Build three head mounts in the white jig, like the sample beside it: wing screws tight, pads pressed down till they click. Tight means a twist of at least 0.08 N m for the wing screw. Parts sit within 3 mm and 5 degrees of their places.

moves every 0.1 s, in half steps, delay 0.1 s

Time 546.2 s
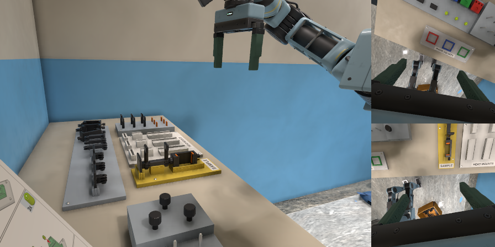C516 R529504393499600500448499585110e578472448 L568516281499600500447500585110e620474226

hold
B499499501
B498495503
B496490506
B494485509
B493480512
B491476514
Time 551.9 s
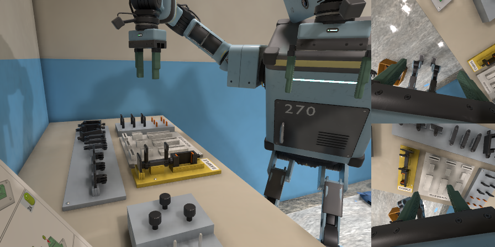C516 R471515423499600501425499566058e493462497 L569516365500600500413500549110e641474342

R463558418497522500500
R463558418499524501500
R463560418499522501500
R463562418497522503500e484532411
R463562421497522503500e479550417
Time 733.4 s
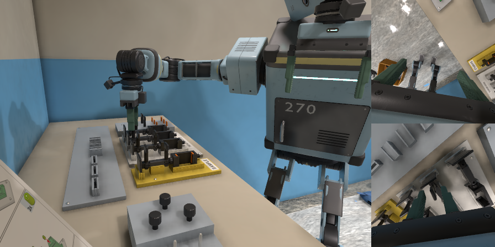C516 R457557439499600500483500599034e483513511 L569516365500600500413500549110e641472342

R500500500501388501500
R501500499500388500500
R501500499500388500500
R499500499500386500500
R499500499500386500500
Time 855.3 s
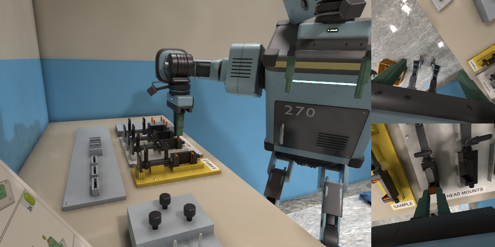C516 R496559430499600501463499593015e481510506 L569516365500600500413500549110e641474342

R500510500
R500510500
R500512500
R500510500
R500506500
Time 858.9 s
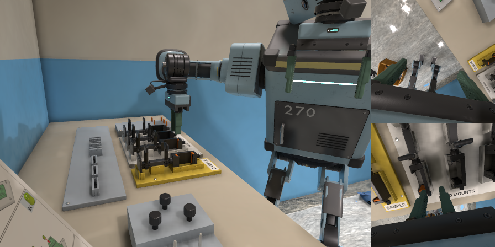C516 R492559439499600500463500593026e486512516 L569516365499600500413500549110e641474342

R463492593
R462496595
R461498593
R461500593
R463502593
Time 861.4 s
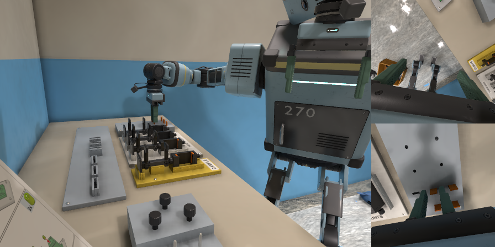C516 R466568502500600500463500593026e527523551 L569516365500600500413500549110e641474342

hold
R500500500
hold
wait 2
R500480500
R501462496
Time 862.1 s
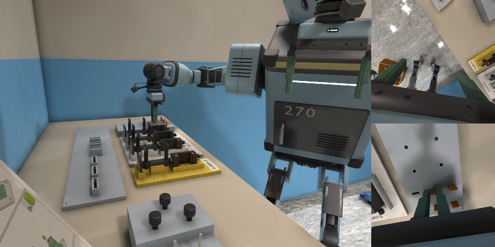C516 R466568503500600500463500593015e527523551 L569516365500600500413500549110e641474342

R510458479
R515462459
R527466433
R534470415
R538476408e448484473
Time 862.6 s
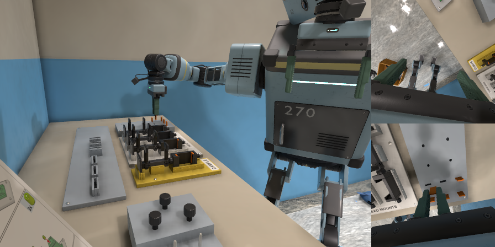C516 R470558494499600500463500593015e522521549 L569516365500600500413500549110e641474342

R538480405e442484468
R539484404e438484463
R539488404
R539494404
R537498407
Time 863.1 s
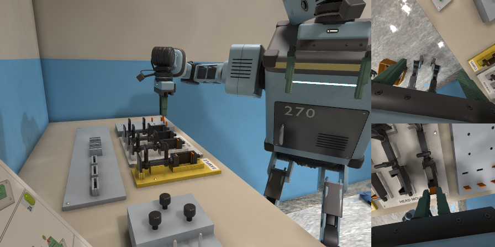C516 R480552468499600500463499593015e505517539 L569516365500600500413500549110e641474342

R531508424
R523518446
R513518473
R503512492
hold
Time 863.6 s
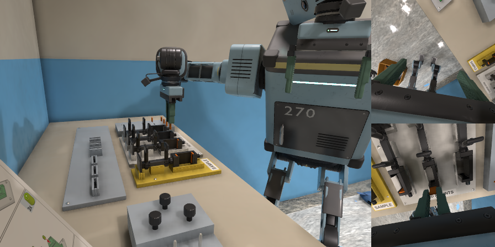C516 R488555450499600500463500593015e493514526 L569516365500600500413500549110e641474343

hold
hold
R500500500500498500500
R501504501
R501506501
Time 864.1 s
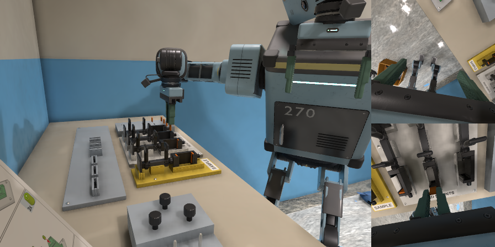C516 R488556450499600500462500593015e493514526 L569516365500600500413500549110e641474342

R500508503
R499510501
R500512500
R500512500
R500512500
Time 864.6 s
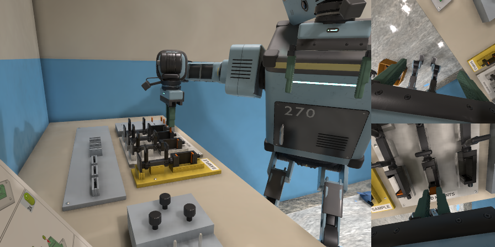C516 R488558450499600500462500593015e493514527 L569516365500600500413500549110e641474342

R500510500
R500510500
R500512500
R500512500
R501512501
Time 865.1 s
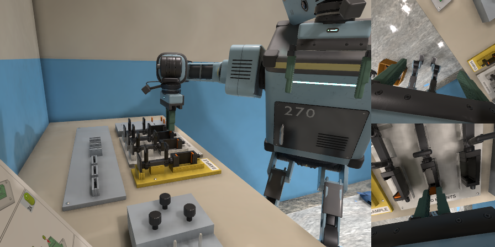C516 R488562450499600500462500593015e494514527 L569516365500600500413500549110e641474342

R501510501
R500506500
hold
hold
R500500500500500500510
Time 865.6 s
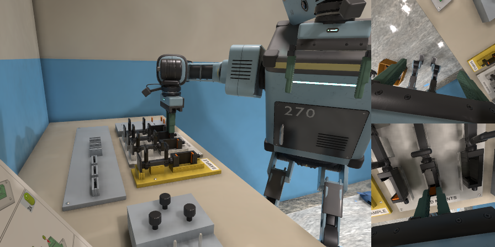C516 R488563450499600500462500593015e494515528 L569516365500600500413500549110e641474342

R500500500500500500507
hold
hold
hold
R500496500
R500494500500500500478
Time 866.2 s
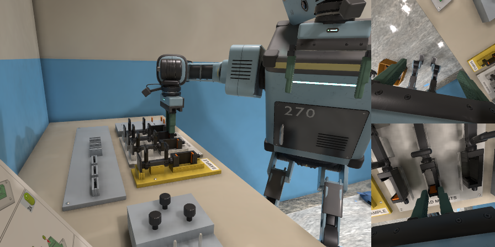C516 R488563450499600500462500593022e494515528 L569516365500600500413500549110e641474342

hold
hold
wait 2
R500502500
R500506500
R500512500
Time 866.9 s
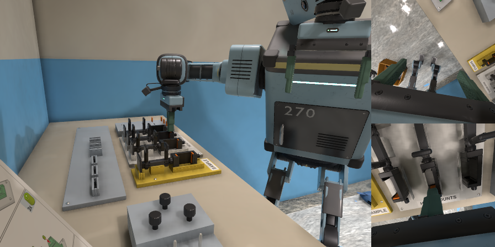C516 R488563450499600500462500593000e494515528 L569516365500600500413500549110e641474342

R500516500
hold
hold
hold
R500504500
R500492503500500500526
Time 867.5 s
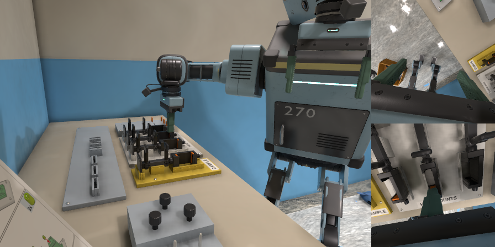C516 R488563450499600500462500593000e494515528 L569516365499600500413500549110e641474342

R493480518
R486472540
R473476564
R465484584
R461490593e569514558
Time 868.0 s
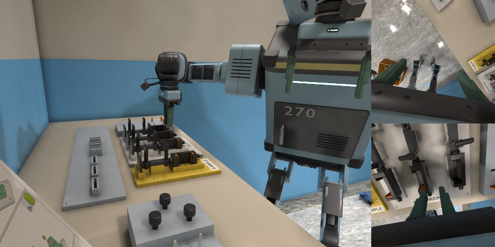C516 R483558461499600500462500593026e504518537 L569516365499600500413500549110e641474342

R462492595e568510551
R462496595e561510538
R462500595e558508535
R461504593
R461506593
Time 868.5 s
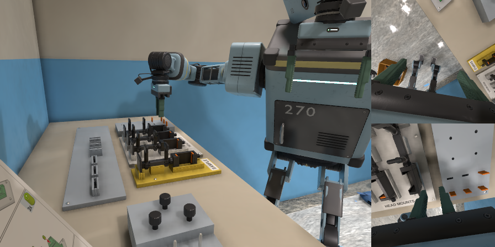C516 R474557485500600499462501592026e518520547 L569516365499600500413500549110e641474342

R461508593500502500500
R463514591
R470522575
R477526554
R487520527
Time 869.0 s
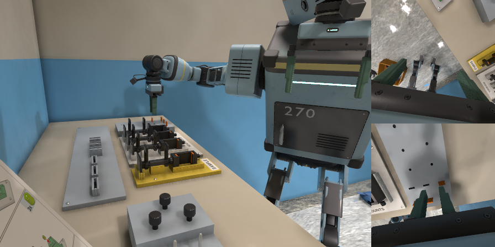C516 R463561510500600499463501593026e528522551 L569516365499600500413500549110e641474342

R496512507
R500506500501500501500
hold
hold
R499508499e500492500 Le501492499
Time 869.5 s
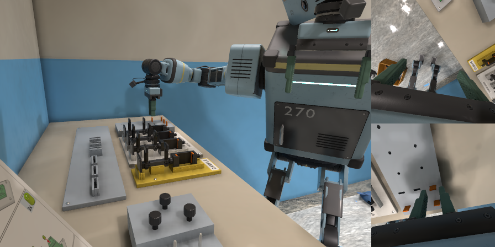C516 R462564513500600499463501593026e529523551 L569516365500600500413500549110e641474342

R499514499
R500518497
R501518499
R500512500
hold
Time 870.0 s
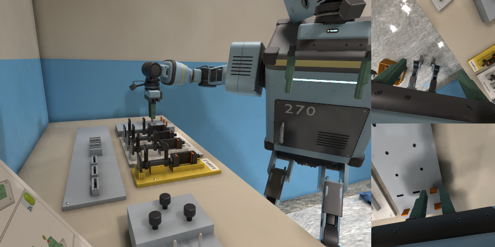C516 R462567512500600499463500593026e529522551 L569516365500600500413500549110e641473342

R500502500
R500502500500500500474
hold
hold
hold
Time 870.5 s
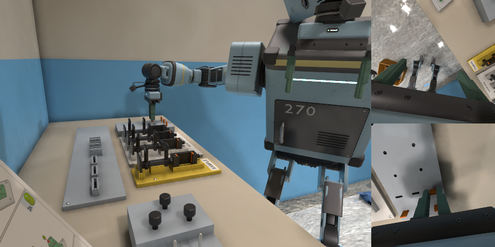C516 R462568512500600499463500593015e529523551 L569516365500600500413500549110e641473342

hold
hold
R500480500
R501462496
R510458479
R517462458
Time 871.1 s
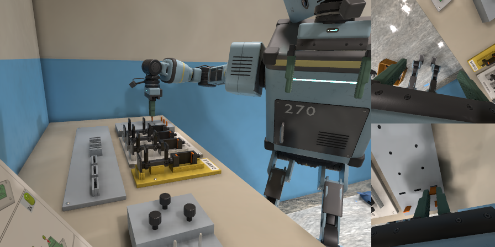C516 R463562510500600499463500593015e528521551 L569516365500600500413500549110e641473342

R525464432
R534468415
R538476405500502500500
R539480404
R538486402
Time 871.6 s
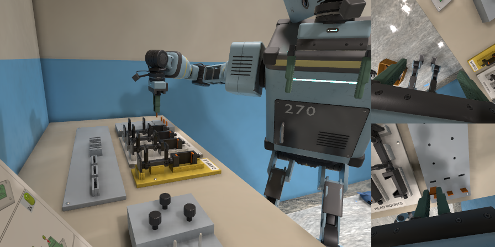C516 R472554488499600500464499593015e518520547 L569516365500600500413500549110e641473342

R538492405e445482470
R532504422e453484470
R522512443
R510514470
R503512492499500499500
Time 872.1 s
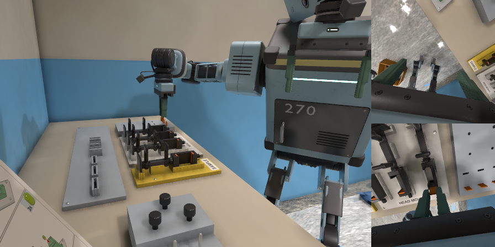C516 R479554470499600500463499593015e508517541 L569516365499600500413500549110e641473342

hold
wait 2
R500500500
R501504501
R501508501500502500500
R501510501
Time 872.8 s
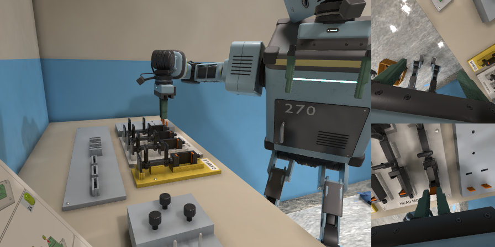C516 R480556470500600500464500593015e508517540 L569516365500600500413500549110e641473342

R500510500
R500510500
R500510500
R500512500
R500512500
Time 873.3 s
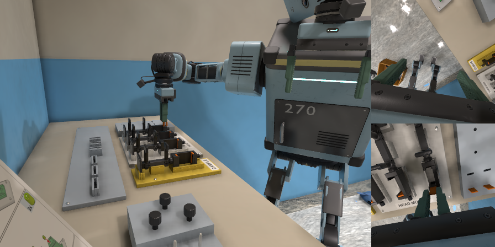C516 R480559470500600500464500593015e508517541 L569516365500600500413500549110e641473342

R500510500
R500510500
R501512501
R501512501
R500510500
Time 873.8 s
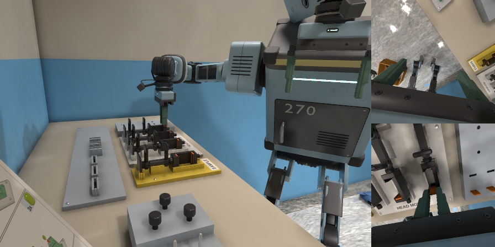C516 R480562470500600500464500593015e509518541 L569516365500600500413500549110e641473342

hold
R500502500
hold
hold
R500500500499500501510
R500500500500500500507
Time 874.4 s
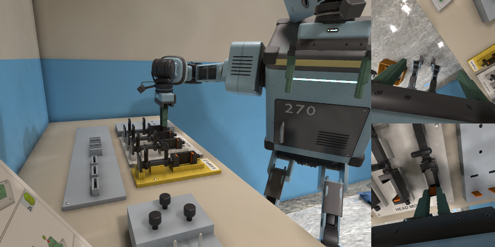C516 R480563470500600500464500593015e509518541 L569516365500600500413500549110e641473342

hold
hold
hold
hold
hold
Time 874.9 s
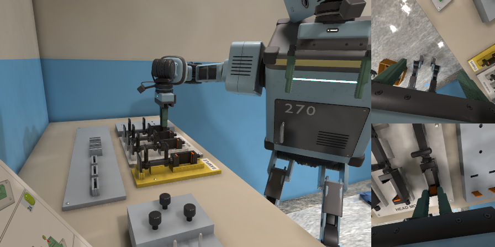C516 R480563470500600500464500593022e509518541 L569516365500600500413500549110e641473342

R500496500
R500494500499500501478
hold
R500498500500500500500
hold
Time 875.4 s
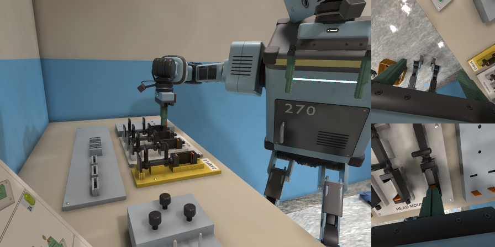C516 R480563470499600499464500593000e509518542 L569516365500600500413500549110e641473342

hold
R500504500
R500508500
R500512500
R500514500
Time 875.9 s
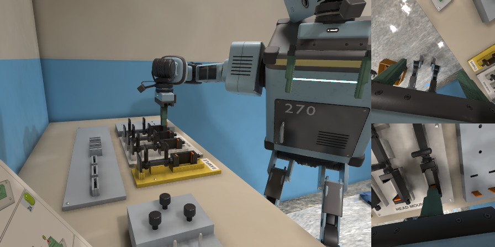C516 R480563470499600499464500593000e509518542 L569516365499600500413500549110e641473342

R500514500
hold
hold
R500502500
R500492503500500500526
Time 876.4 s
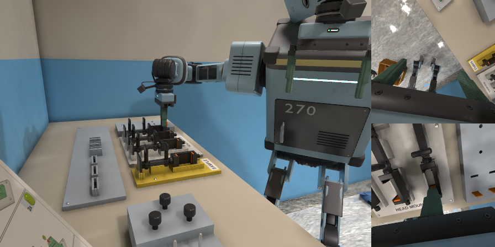C516 R480563470499600500464500593000e509518541 L569516365499600500413500549110e641473342

R500482517
R501478533e525496517
R503484557500498500500
R502492578
R502498583
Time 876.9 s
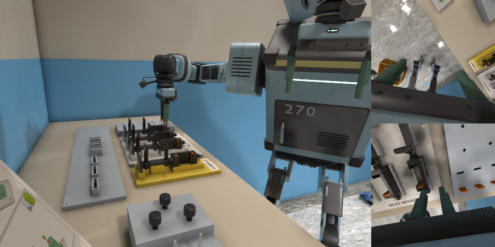C516 R480560479499600500464500593026e515518546 L569516365500600500413500549110e641474342

R502506581
R502514566501498499500
R502518547
R500516523
R499512507
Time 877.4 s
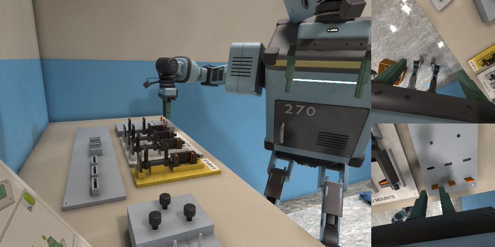C516 R481563497500600499463501593026e533521553 L569516365499600500413500549110e641473342

hold
hold
hold
R500508500
R501516501
R500518500
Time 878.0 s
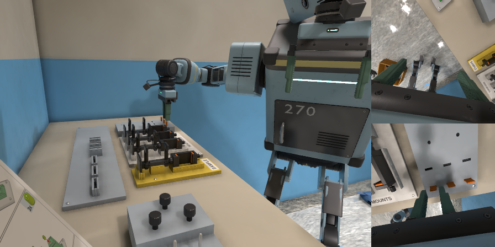C516 R480565497500600500463500593026e533522553 L569516365500600500413500549110e641473342

R500516500
R500512500
R500508500
hold
hold
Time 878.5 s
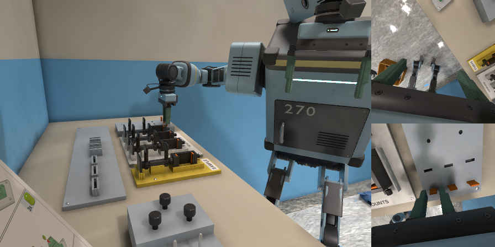C516 R480568497500600500463500593026e534523553 L569516365500600500413500549110e641473342

R500500500500500500474
hold
hold
hold
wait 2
R500480500
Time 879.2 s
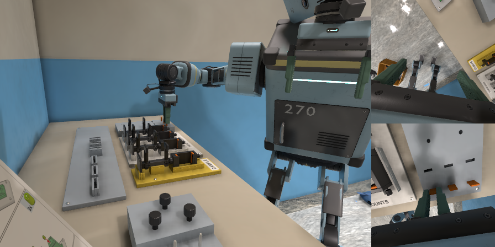C516 R480568497500600500463500593015e534523553 L569516365500600500413500549110e641473342

R501460496
R503452477
R501454453
R503460426
R504468405
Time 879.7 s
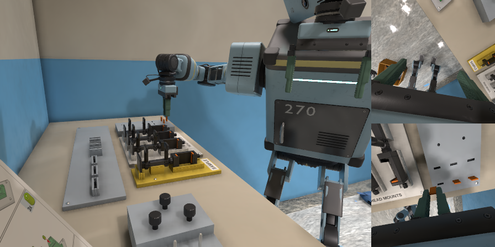C516 R481557490500600500463500593015e528521551 L569516365500600500413500549110e641473342

R505476395e405478451
R505482393e405474442
R505486393e408476434
R504490394
R505494393
